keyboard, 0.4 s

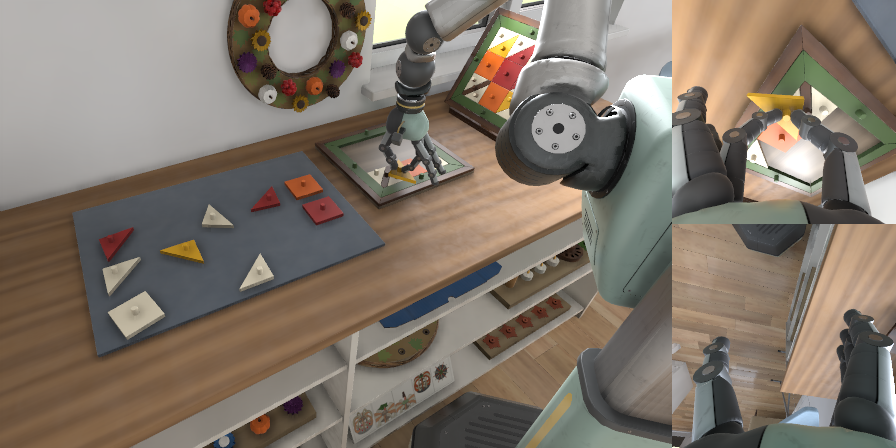R 742 399 778, 1 100 -1, -75 1 67, 126, tips 0 -75 145, 23 74 147, 0 74 147, -23 74 147. L 170 575 851, 1 100 0, -89 1 45, 8, tips 0 17 144, 23 -88 140, 0 -9 146, -23 -91 139. Base. Camera 646, 2 67 74, 100 -3 0

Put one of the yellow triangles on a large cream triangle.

R> d1 L> d53 f5 w80 i1 e23 x8
